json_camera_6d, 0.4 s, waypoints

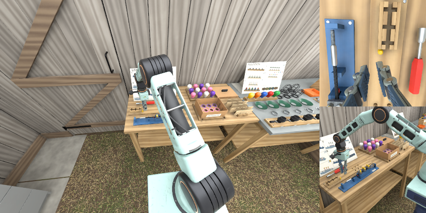R -123 7 881, 0 68 73, -39 -67 63, 19. Base. Camera 726, 0 -69 -73
{"arm": {"position": [-0.123, 0.007, 0.881], "rotation": [-0.921, 0.283, -0.266, -0.389, -0.673, 0.629], "gripper": 0.019}, "base": [0.000, 0.000, 0.000]}

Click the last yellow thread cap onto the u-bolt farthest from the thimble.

{"arm": {"position": [-0.143, 0.002, 0.899], "rotation": [-0.990, 0.095, -0.100, -0.138, -0.724, 0.676], "gripper": 0.019}, "base": [0.000, 0.000, 0.000]}
